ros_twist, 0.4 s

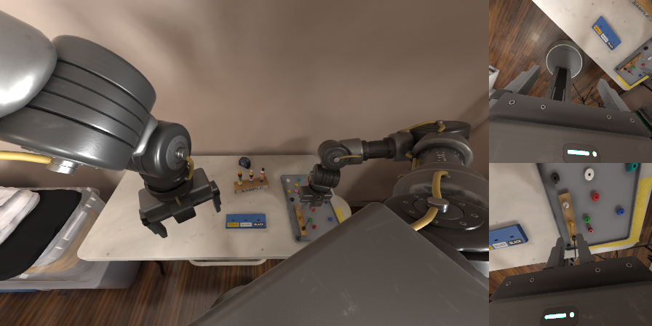R 298 -436 140, 0 0 -100, -45 -89 0, 23. L 317 -10 430, 0 0 -100, 0 -100 0, 110. Base. Camera 120 -38 780, 60 -32 -73, -47 -88 0

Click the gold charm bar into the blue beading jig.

right_twist: {linear: {x: 0.000, y: 0.000, z: -0.031}, angular: {x: 0.00, y: 0.00, z: 0.00}}
right_gripper: {position: 0.023}
left_twist: {linear: {x: 0.000, y: 0.000, z: 0.000}, angular: {x: 0.00, y: 0.00, z: 0.00}}
left_gripper: {position: 0.110}
cmd_vel: {linear: {x: 0.000, y: 0.000}, angular: {z: 0.000}}
